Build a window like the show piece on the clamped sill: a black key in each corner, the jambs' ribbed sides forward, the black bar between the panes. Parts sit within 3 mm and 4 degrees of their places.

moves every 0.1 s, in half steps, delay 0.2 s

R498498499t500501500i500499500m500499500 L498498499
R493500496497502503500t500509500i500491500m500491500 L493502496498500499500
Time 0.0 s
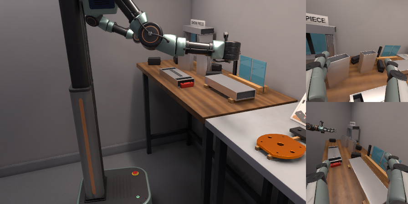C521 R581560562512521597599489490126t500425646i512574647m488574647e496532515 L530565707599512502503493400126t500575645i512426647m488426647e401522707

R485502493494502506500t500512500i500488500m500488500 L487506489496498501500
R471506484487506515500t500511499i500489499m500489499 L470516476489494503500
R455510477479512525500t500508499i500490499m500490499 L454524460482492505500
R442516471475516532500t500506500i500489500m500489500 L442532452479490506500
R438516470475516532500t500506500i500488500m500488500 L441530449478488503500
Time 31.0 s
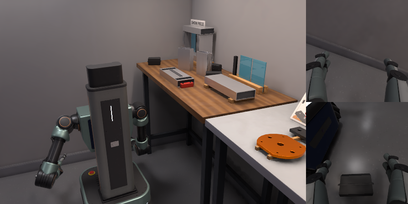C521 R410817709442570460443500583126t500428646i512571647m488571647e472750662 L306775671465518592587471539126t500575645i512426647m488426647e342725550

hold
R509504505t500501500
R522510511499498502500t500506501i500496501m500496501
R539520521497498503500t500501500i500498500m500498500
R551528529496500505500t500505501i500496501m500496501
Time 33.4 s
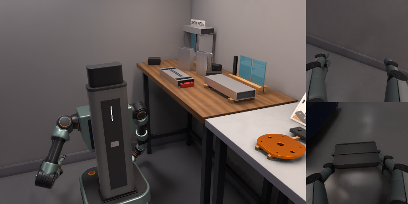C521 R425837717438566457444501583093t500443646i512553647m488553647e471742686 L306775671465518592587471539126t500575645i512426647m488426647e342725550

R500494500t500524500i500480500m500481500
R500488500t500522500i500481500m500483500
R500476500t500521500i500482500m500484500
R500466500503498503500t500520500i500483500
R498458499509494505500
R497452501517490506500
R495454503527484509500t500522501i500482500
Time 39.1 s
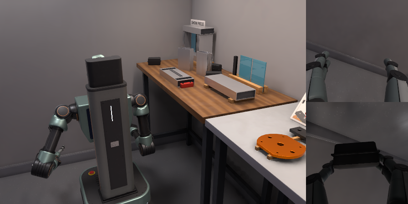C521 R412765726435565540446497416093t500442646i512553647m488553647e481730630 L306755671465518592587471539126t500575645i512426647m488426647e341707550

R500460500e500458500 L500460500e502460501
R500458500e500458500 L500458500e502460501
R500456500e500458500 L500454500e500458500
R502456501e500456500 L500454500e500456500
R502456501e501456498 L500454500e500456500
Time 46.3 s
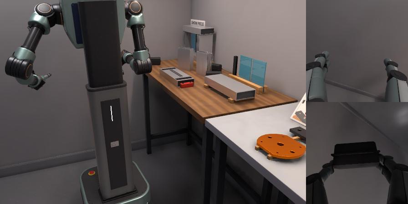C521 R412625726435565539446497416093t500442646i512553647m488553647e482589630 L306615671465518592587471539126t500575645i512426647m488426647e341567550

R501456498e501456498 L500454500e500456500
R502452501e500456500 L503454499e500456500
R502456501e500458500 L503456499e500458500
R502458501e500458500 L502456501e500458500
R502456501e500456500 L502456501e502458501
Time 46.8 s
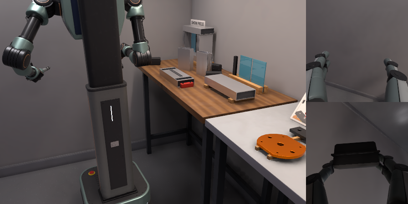C521 R412613726435565539446497416093t500442646i512553647m488553647e481578630 L306603671465518592587471539126t500575645i512426647m488426647e341555550

R503456499e500456500 L500456500e502458501
R501456498e499456497 L501456498e500456500
R501456498e498458499 L501456498e498458499
R502456501e500458500 L502458501e500458500
R502458501e500458500 L502456501e502460501
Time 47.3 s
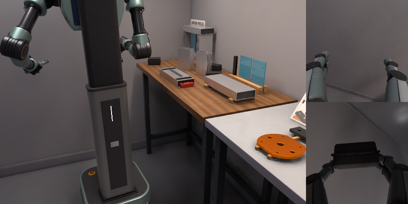C521 R412602726435565539446497416093t500442646i512553647m488553647e481566630 L306592671465518592587471539126t500575645i512426647m488426647e341544550

R502456501e500456500 L502456501e502458501
R500460500e498458499 L503460499e502460501
R502464501e498458499 L501464498e506464502
R503470499e501462498 L500470500e507468504
R503478499e501472498 L500478500e505478504
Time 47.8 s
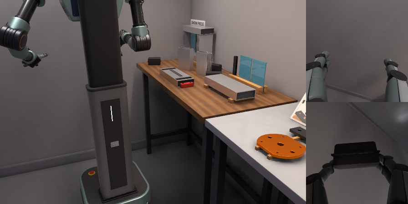C521 R412592726435565539446497416093t500442646i512553647m488553647e481555630 L306581671465518592587471539126t500575645i512426647m488426647e342533550

R501486498e498486499 L503486499e502486501
L503492499
hold
R502496501
hold
hold
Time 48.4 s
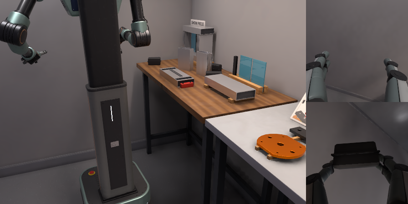C521 R412588726435565539446497416093t500442646i512553647m488553647e481549629 L306577671465518592587471539126t500575645i512426647m488426647e343527550

hold
B499498495
B498494485
B496489472
B494485460
B492481449
B490477439
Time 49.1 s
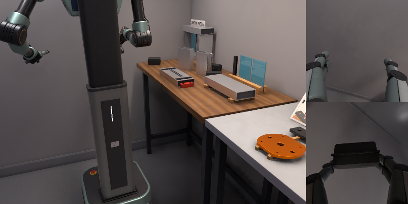C521 R419588726437565542443497418093t500442646i512553647m488553647e485549627 L310578676469518593589471535126t500575645i512426647m488426647e342527554

B488473431
B487471426
B487471423
B487471422
B487471422
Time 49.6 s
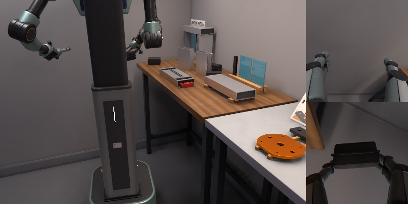C521 R459588723448565555426497433093t500442646i512553647m488553647e500549612 L341577699491518598595471514126t500575645i512426647m488426647e345527572

B488472424
B489475432
R501498498501500498500 B490477440
B492480448
B494485459
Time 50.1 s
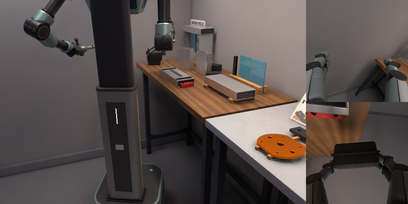C521 R504588707465565568410497456093t500442646i512553647m488553647e513549589 L385577716518518597595471488126t500575645i512426647m488426647e353527594

R496498501 B495489469
B497494483
hold
hold
hold
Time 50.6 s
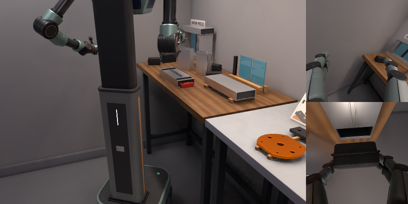C521 R525588695475565572405497469093t500442646i512553647m488553647e517549577 L408577720531518593593472475126t500575645i512426647m488426647e359527603

hold
hold
hold
R501504496
R501510498
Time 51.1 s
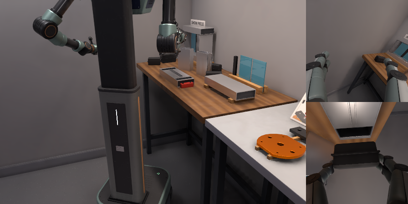C521 R524588695475565572405498469093t500442646i512553647m488553647e516549577 L407577720531518593592471475126t500575645i512426647m488426647e359527603

R501518498
R501524498
R501528498501500503500
R501530498
R501530496
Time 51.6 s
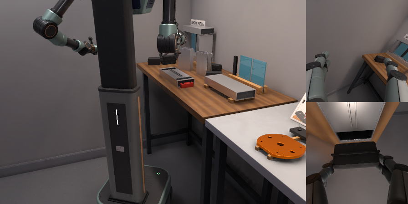C521 R524591695475565572405498469093t500442646i512553647m488553647e517549577 L407577720531518593592471475126t500575645i512426647m488426647e359527603

R501532496
R501532498
R501530498
R501530498
R501528498t500517500i500486500m500486500
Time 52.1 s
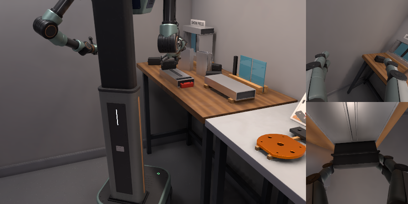C521 R524600695474564572405497469093t500442646i512553647m488553647e517549577 L407577720531518593592471475126t500575645i512426647m488426647e359527603

R501518498t500506500i500495500m500495500
R501510498t500499500i500501500m500501500
Rt500498500i500502500m500502500
Rt500497500i500503500m500503500
Rt500497500i500504500m500504500
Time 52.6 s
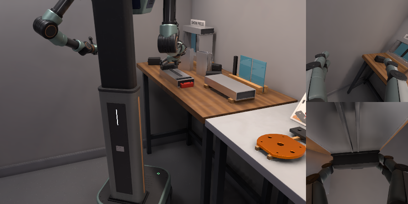C521 R524606695474564572405497469096t500441645i512554647m488553647e517550579 L407577720531518593592471475126t500575645i512426647m488426647e359527603

Rt500495500i500507500m500508500
R501498498t500497500
hold
hold
hold
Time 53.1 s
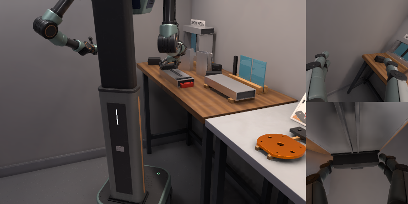C521 R524606695474564572405497469109t500435645i512561647m488561647e517550579 L407577720531518593592471475126t500575645i512426647m488426647e359527603

R501492498t500498500i500504500m500503500
R501484498t500496500i500505500m500505500
R501468498
R501456498
R500446500
R500444500
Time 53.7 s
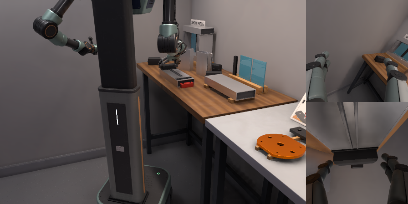C521 R524603695474564572405497469118t500432645i512567647m488567647e517549578 L407577720531518593592471475126t500575645i512426647m488426647e359527603

R500456500502502501500
R501472498
R501486498500500500500
hold
R502498501
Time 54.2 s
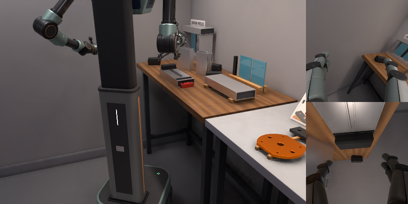C521 R524591695475564573405497470119t500431645i512567647m488568647e516549576 L407577720531518593592471475126t500575645i512426647m488426647e359527603

hold
B499500501
B493496508
B481489520
B467481534
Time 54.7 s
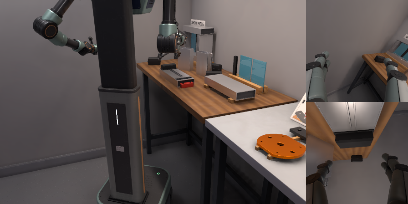C521 R524591695475564572405497469119t500431645i512567647m488568647e517549576 L407577720531518593593471475126t500575645i512426647m488426647e359527603

B456475546
B450471553
B450471552
B454473549
R501502511 B463478540
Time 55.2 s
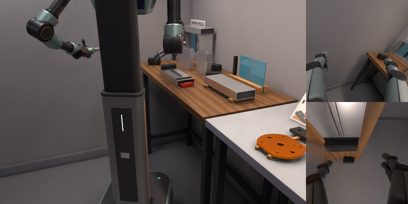C521 R516590682466564569410497457119t500431645i512567647m488568647e525548563 L397577692519518597595471487126t500575645i512426647m488426647e364527570

B474485529
B488493515
hold
hold
hold
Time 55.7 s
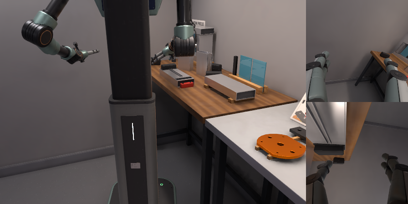C521 R511590669457564564416497446119t500431645i512567647m488568647e533549554 L392577664506518598596472499126t500575645i512426647m488426647e374528540

hold
hold
R515498492497502501500
R527500494494504500500
R549502493487506500500
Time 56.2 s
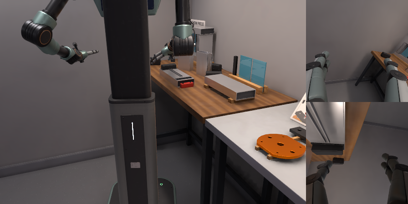C521 R510591670457564564416497446119t500431645i512567647m488568647e533549554 L391577665506518598596471500126t500575645i512426647m488426647e374527540

R569506487479510500500
R592508482473516500500
R606508478471520499500
R615506476470522496500
R615508476470524495500
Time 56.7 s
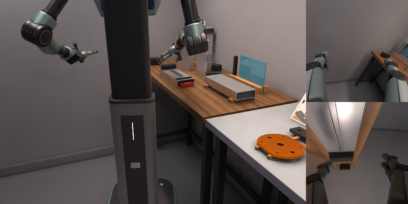C521 R525592667462573557412490454119t500431645i512567647m488568647e552547554 L391577665506518598596471499126t500575645i512426647m488426647e374527540

R615508476473526493500
R610508477475528492500
R612508478476530490500
R608508478478530489500
R611510475479532487500
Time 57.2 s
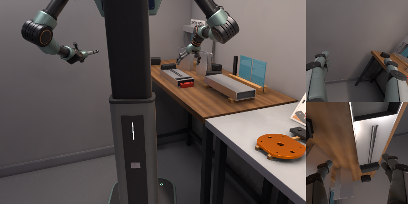C521 R556595660477587543404485478119t500431645i512567647m488568647e583531558 L391577665506518598596471499126t500575645i512426647m488426647e374527540

R609510474482532486500
R595506478486530485500
R579504484489526488500
R557504487492518491500
R534502492496510494500
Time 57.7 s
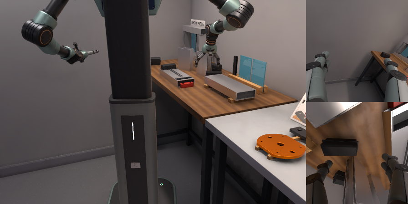C521 R584597654497595531400495508119t500431645i512567647m488568647e598516562 L391577665506518598596471499126t500575645i512426647m488426647e374527540

R514500496499504496500
hold
R499498497
hold
hold
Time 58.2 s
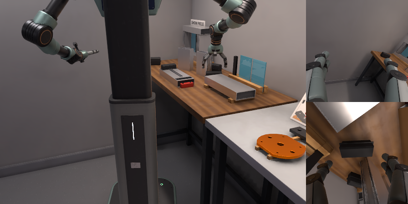C521 R593598653505596527402500517119t500431645i512567647m488568647e601513563 L391577665506518598596471500126t500575645i512426647m488426647e374527540

R498504499
R497512497500502500500
R497526497
R499536497
R499540497
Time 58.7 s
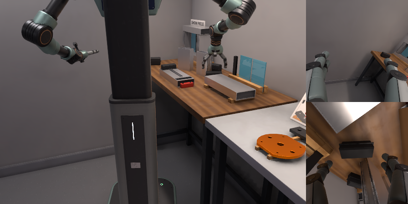C521 R593599652505596527402500518119t500431645i512567647m488568647e600515563 L391577665506518598596471500126t500575645i512426647m488426647e374527540

R499540497t500506500i500496500m500496500
R499532497t500514500i500489500m500488500
R498518499i500489500
R500508500t500505501i500499500m500499500
Rt500504502i500495501m500495501
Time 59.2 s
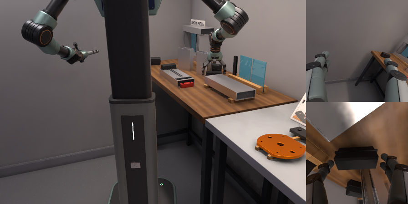C521 R593609652505596527402500518108t500438645i512562647m488562647e591525562 L391577665506518598596471500126t500575645i512426647m488426647e374527540

Rt500519502i500484502m500484502
Rt500535497i500471500m500471500
R499498497498500499500t500536496i500472499m500471499
Rt500538494i500470498m500470498
hold
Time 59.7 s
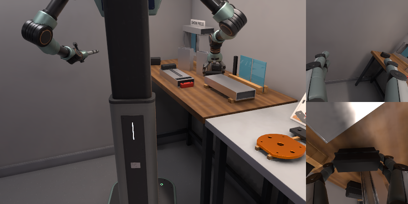C521 R593610652505596527402500518094t500445647i512556648m488556648e590526562 L391577665506518598596471500126t500575645i512426647m488426647e374527540

Rm500470498
R500498500t500537495
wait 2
Rt500535496i500471499m500471499
hold
Rt500534497i500473499m500472499
hold
Rm500473499
Rt500533497
R498498499
R498494499
R498488499
R492478498500496500500
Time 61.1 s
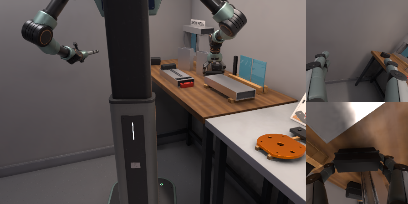C521 R592610652505596527402500518093t500445646i512556647m488556647e590526562 L391577665506518598596471500126t500575645i512426647m488426647e374527540

R479466493500492500500
R461456485497484501500
R438448478497476503500
R419450472497472503500
R404456467497470501500
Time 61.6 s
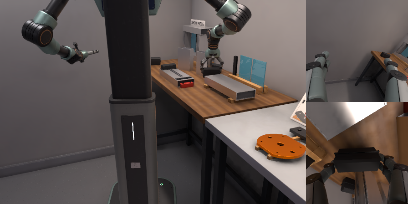C521 R587603650502597526400500510093t500445646i512556647m488556647e595521561 L391577665506518598596471500126t500575645i512426647m488426647e374527540

R392464465499468502500
R390474464500468500500
R394486464502472501500
R402498466502478501500
R419508472503482499500
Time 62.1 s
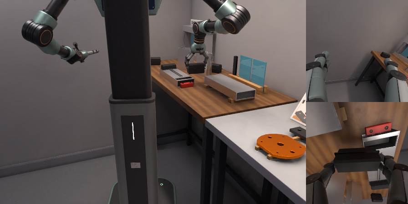C521 R560593641495597525402499482093t500445646i512556647m488556647e591522554 L391577665506518598596471500126t500575645i512426647m488426647e374527540

R437514480503486499500
R464516488502492501500
R484514497
R498510499
hold
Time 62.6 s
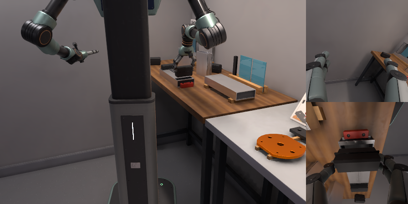C521 R543596636492596526405500470093t500445646i512556647m488556647e564537543 L391577665506518598596471500126t500575645i512426647m488426647e374527540

hold
hold
hold
R501504498
R503510499
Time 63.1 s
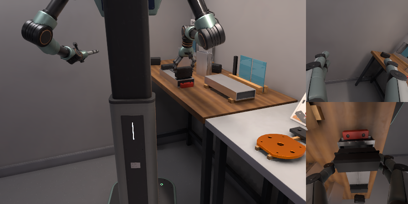C521 R543597636492596526405500470093t500445646i512556647m488556647e562538542 L391577665506518598596471500126t500575645i512426647m488426647e374527540

R503522499
R502530501
R500530500
R500528500t500525499i500480500m500480500
R500520500t500509501i500493501m500493501
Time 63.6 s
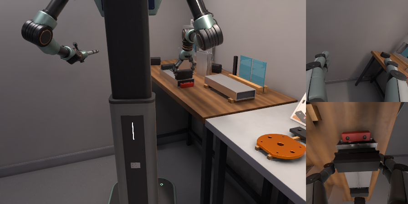C521 R544603636491596526405500470093t500445646i512556647m488556647e560539542 L391577665506518598596471500126t500575645i512426647m488426647e374527540

R501512498t500499500i500501500m500501500
Rt500498500i500502500m500502500
Rt500497500i500503500m500503500
Rt500497500i500504500m500504500
Rt500493500i500506500m500506500
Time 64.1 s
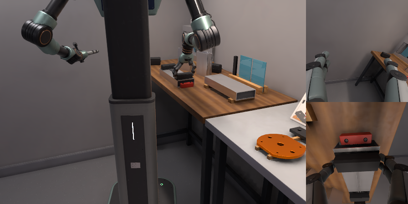C521 R544606636491596526405500470098t500442646i512558647m488558647e558540542 L391577665506518598596471500126t500575645i512426647m488426647e374527540

Ri500504500m500503500
Rt500497499i500501499
Rm500500499
hold
R500498500t500496500i500504500m500504500
R500492500t500495500i500505500m500505500 L504500495499498497500
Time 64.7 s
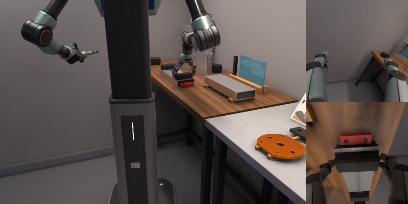C521 R544606635492596526405500470109t500436645i512562647m488562647e558540542 L391577665506518598596471500126t500575645i512426647m488426647e374527540

R500482500 L506504487
R503468503500498500500i500502500 L508506482497496495500
R506454508t500507500i500496500m500496500 L511506480498496493500
R514440521499494497500t500515500i500488500m500488500 L510504482498496493500
R526430538496492494500t500512500i500488500m500488500 L509504486497496495500
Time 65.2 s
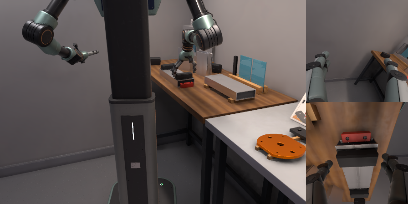C521 R544602636492596526405500469118t500432645i512567647m488567647e560539542 L392578662504519598595468502126t500575645i512426647m488426647e376527538

R538426559494490494500t500508500i500488500m500489500 L504502493
R548432572492490493500i500488500m500488500
R557436584491490495500t500504500i500495500m500495500
R562444587493492496500t500505500i500495500m500495500
R568456589495494496500t500507500i500497500m500496500
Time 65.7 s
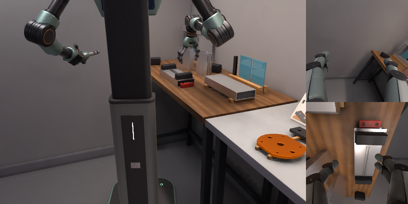C521 R553584649494598521408503462086t500446646i512549647m488549647e576537558 L393579660503520598594466505126t500575645i512426647m488426647e379527535

R572464590496494499500t500505501i500492500m500492500
R576474590498494499500t500499500i500498500m500498500
R577484588498496499500t500499500i500498500m500498500
R567494579497496501500t500514499i500490499m500490499
R557498565t500503500i500501500m500502500
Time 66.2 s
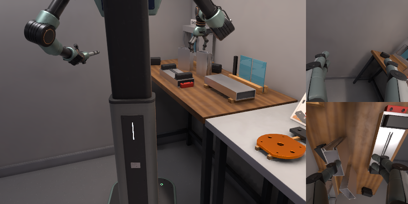C521 R572575673495599516410502456075t500451646i512544647m488543647e584534584 L393579660503520598594466504126t500575645i512426647m488426647e379527535

R542498545501498503500m500504500
R526498525
R511498510i500503500 L499498496
hold
hold
